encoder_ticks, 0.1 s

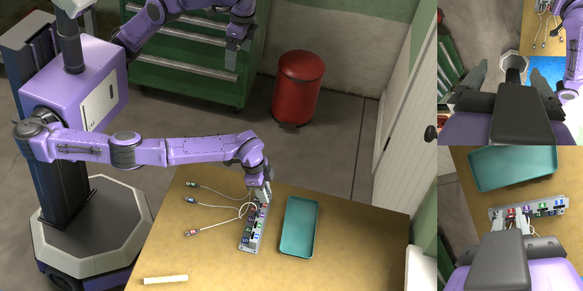R joints 101 -5 73 30 -54 -85 50, 721 -20 89, 36 6 -93, 16 -99 0, 25. L joints 149 -3 18 32 62 -159 83, 521 155 424, 0 0 -100, 0 -100 0, 94. Torso joints 568. Camera 959 -1032 1407, -25 63 -73, 90 43 6
3196,1994,2880,2392,1437,1082,2619,25,3743,2010,2254,2418,2755,241,2997,94,568

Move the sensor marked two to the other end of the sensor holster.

3188,1996,2872,2399,1431,1098,2619,0,3742,2010,2254,2417,2756,241,2998,94,568
